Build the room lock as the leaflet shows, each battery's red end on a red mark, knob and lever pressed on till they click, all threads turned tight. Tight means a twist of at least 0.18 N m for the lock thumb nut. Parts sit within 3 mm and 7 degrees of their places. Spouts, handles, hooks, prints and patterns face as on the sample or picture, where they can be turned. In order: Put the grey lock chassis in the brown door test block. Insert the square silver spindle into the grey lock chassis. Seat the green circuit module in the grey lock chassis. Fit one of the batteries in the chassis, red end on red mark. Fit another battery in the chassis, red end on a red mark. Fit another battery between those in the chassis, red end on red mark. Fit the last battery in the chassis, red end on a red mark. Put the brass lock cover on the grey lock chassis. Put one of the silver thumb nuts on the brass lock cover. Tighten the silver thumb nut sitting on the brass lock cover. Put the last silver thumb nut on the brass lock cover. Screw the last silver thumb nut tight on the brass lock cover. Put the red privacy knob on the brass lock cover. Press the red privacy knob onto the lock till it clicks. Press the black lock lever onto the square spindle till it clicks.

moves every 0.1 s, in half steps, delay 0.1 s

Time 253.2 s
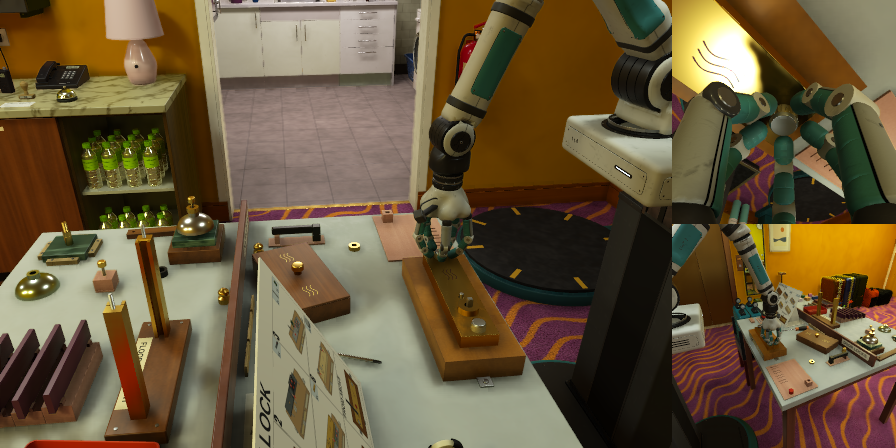C528 R554646494500600500497500600030t500477646i522492647m514519647r486519647l478493646e603495508

R501498502500394500500
R501498502500394500500
R501498502500392500500
R501498502500392500500
R503498501500392500500
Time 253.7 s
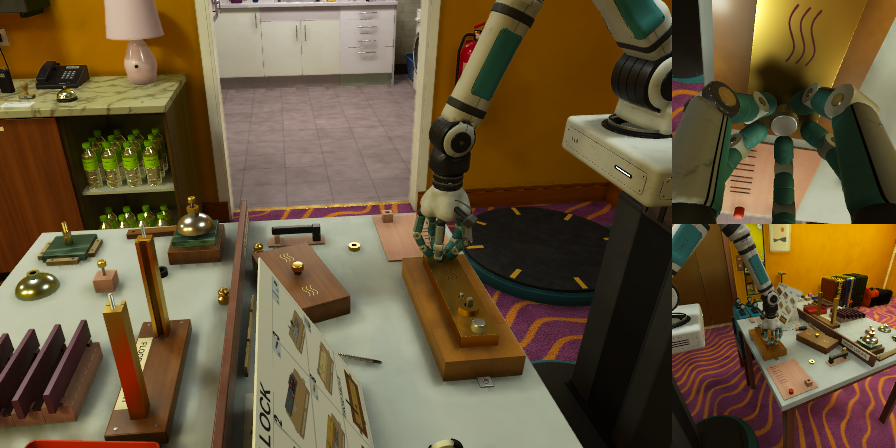C528 R554646494500600500409500542031t500476646i522492647m514519647r486519647l478493646e603495508

R504498503500394500500
R502498504500394500500
R501498502500392500500
R501500502500392500500
R501500502500394500500
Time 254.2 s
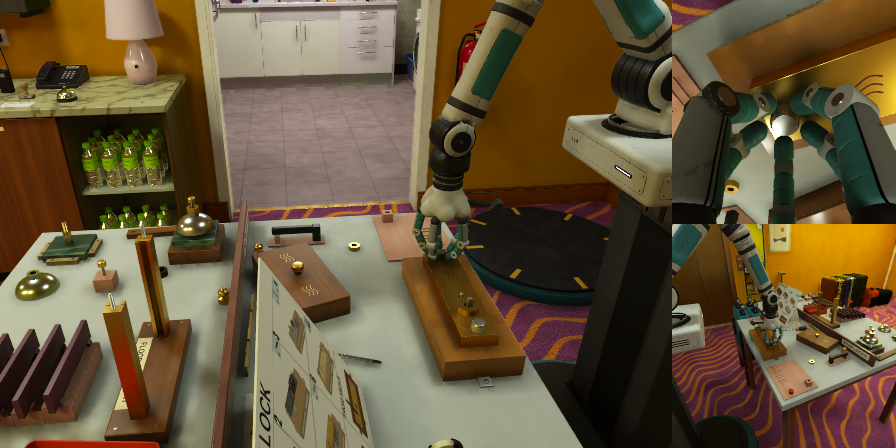C528 R554646494500600500411500455031t500476646i522492647m514519647r486519647l478493646e603495508

R501498502500394500500
R503498501500392500500
R504498503500394500500t500503500i497502500m498497500r503497500l502501500
R502500504500396500500t500504500i495502500m497496500r503496500l504502500
R501500502500412500500t500504501m497496500r503495500
